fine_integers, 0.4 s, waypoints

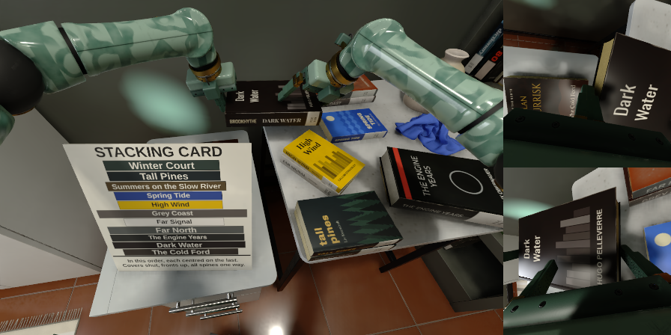R 724 -47 868, 35 48 -81, 35 -87 -36, 110. L 704 164 840, 27 -12 -96, 15 -97 17, 0. Base. Head 9 52. Camera 225 11 1190, 61 9 -78, 15 -99 0
72373,-4732,86811,-26009,-3717,-5976,11000,70426,16379,83987,29572,2527,3865,0,0,0,0,1500,9002

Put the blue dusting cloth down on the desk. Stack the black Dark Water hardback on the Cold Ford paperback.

66730,4347,87178,-25294,-4682,-5629,11000,64324,22987,84456,29185,3243,3886,0,1,-2,-2,1495,9001
